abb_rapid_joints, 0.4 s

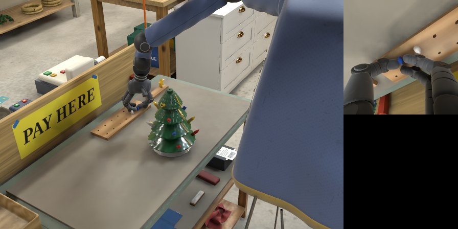R joints 86 41 -120 76 -47 -4 76, 912 -413 31, 22 -2 -97, 61 78 12, 4, tips 0 -14 159, 15 14 161, -15 10 160. Torso joints 862. Base. Camera -151 899 1070, 46 -70 -54, -85 -53 -3
MoveAbsJ [85.7,40.9,-120.4,75.7,-47.2,-4.5,75.5], vmax, fine, tool0;
g_MoveTo 3.7;
Set_thumb [0.0,-14.1,159.0];
Set_index [15.2,14.2,160.6];
Set_middle [-15.2,9.9,160.3];
Set_torso [862.0];
Set_base [0.0,0.0,0.0];

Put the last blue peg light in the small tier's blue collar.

MoveAbsJ [86.2,41.1,-120.7,76.3,-47.4,-4.6,75.7], vmax, fine, tool0;
g_MoveTo 1.8;
Set_thumb [0.0,-13.9,158.0];
Set_index [15.2,13.0,159.9];
Set_middle [-15.2,9.6,159.1];
Set_torso [862.9];
